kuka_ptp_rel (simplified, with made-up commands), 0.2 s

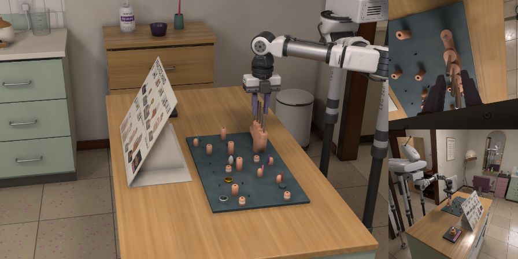R joints -84 97 81 128 -101 -92 55, 590 125 146, 0 0 -100, -99 17 0, 26. Torso joints 668. Base. Camera 1308 1527 825, -30 -85 -43, -94 33 0

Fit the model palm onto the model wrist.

PTP_REL {A1 0.10, A2 -0.68, A3 1.18, A4 0.20, A5 1.25, A6 0.40, A7 -0.16}
GRIP(0.0)
